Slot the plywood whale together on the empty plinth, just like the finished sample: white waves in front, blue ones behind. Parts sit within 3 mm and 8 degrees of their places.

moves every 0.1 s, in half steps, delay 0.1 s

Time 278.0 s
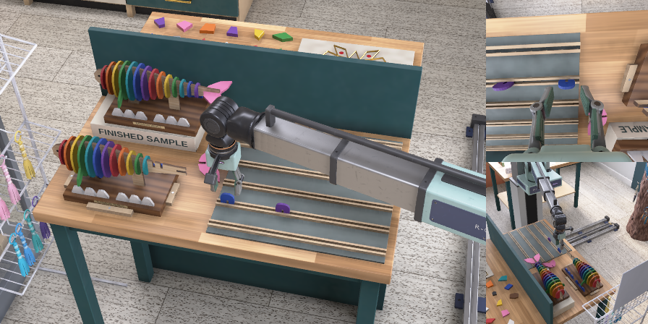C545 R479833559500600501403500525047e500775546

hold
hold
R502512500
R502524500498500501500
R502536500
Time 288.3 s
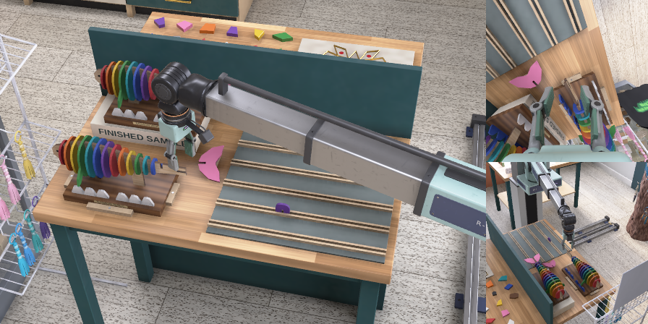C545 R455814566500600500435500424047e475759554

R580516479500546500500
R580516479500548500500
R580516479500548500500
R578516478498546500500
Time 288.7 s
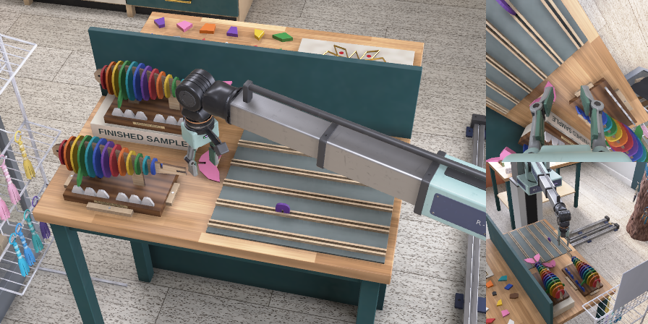C545 R468817563500600500417500444047e488761551

R575516480498546500500
R576516478499546498500
R578516478500546498500
R578516478500546498500
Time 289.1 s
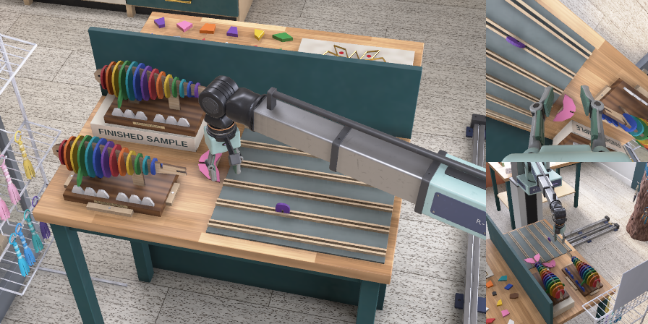C545 R480820559500600500405500467047e500763547

R579516481500546500500
R577516480500546500500
R578516478500546500500
R578516478500546500500
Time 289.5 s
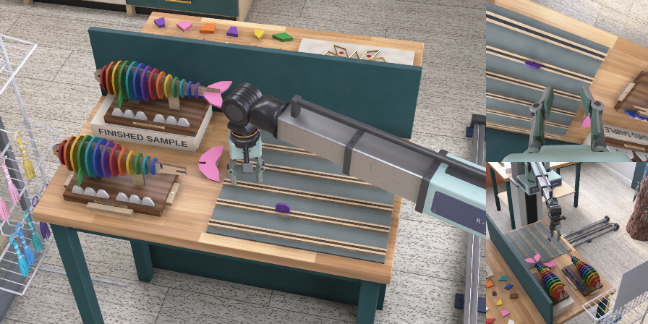C545 R493822556500600500400500493047e513766543

R578518478500544500500
R575522480500538500500
R571532481500530500500
R562540483500520500500
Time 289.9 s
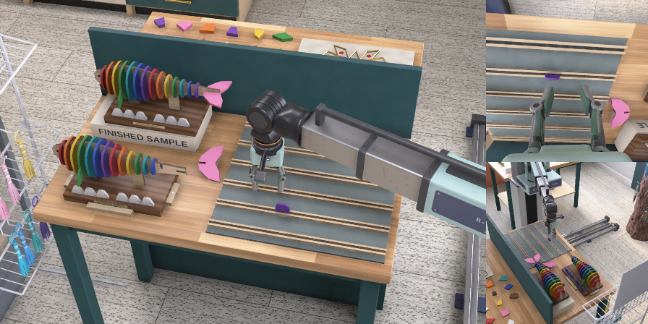C545 R506826552500600500402500518047e525768539

R544544489500512500500
R525542492
R509530498
R502520499
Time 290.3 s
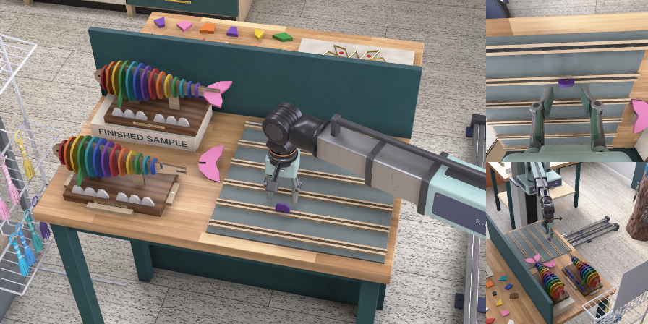C545 R513832550499600500403499525047e534774536

R500510500
R500504500
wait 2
R500510500
R500520500
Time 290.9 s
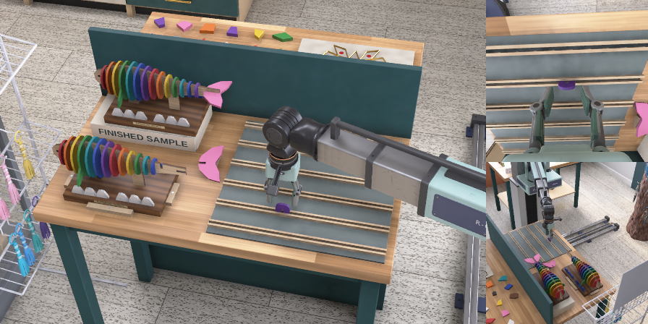C545 R513834550500600500403500525047e534776536

R500530500
R500532500
R500530500
R500528500
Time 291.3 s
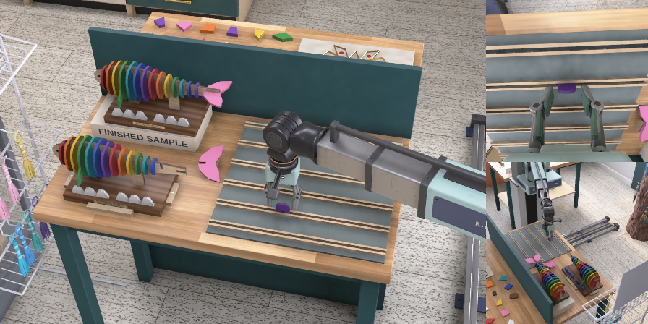C545 R513838551500600500403500525047e534779536

R500518500
hold
hold
R500500500500502498460
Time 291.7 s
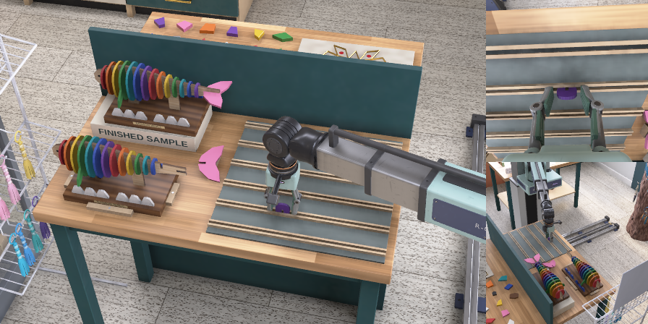C545 R513842550500600500403500525048e534782536

R500500500500502498460
R500500500500500500460
R500500500500500500460
R500500500500500500490
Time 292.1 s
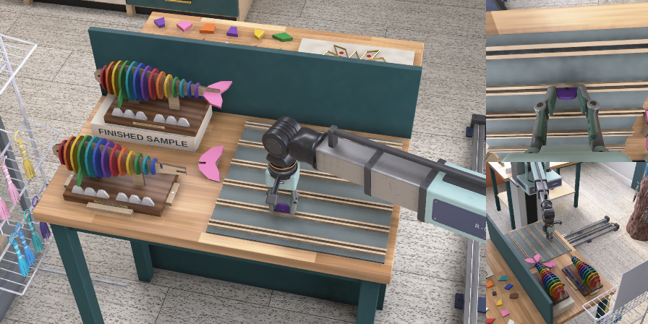C545 R513842551500600500403500525038e533783536

R500500500500500500490
R500500500500500500490
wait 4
R500484500
R498468501500498500500
R484452504500490500500
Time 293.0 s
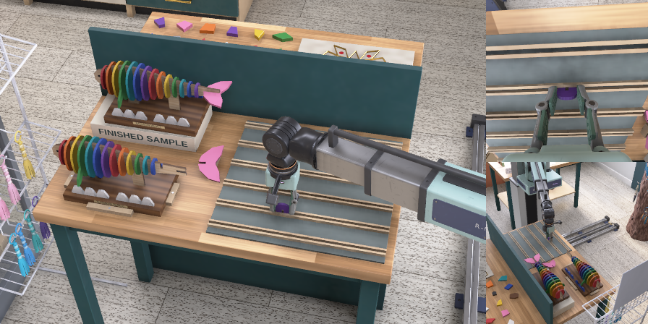C545 R513841551500600500403500525035e534782536

R471446507500480500500
R454448511500468500500
R443454514500460500500
R436462517500454500500
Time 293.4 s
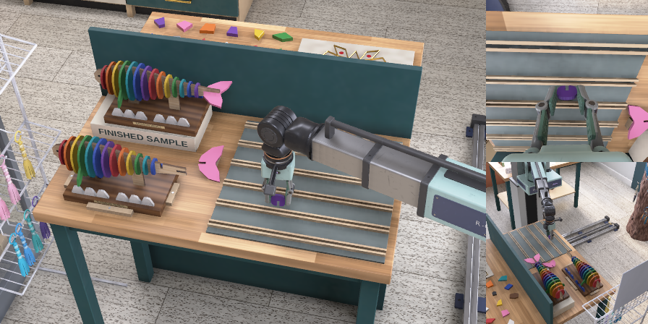C545 R510833552500600500401500516035e530775537

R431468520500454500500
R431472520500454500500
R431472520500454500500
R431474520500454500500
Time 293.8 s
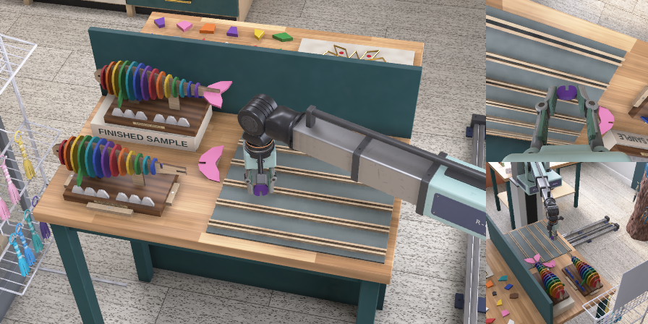C545 R499827555500600500400500490035e519770541

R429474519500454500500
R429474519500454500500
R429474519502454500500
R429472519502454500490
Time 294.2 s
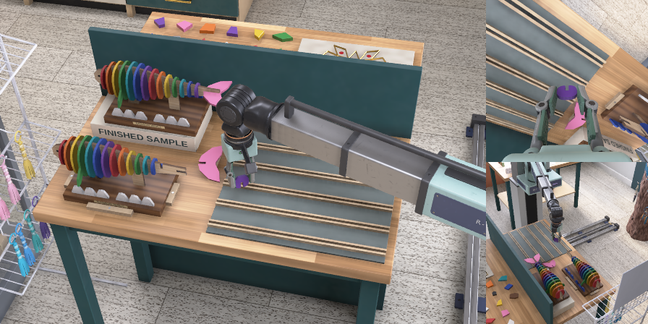C545 R487823558500600500406500465033e508766544

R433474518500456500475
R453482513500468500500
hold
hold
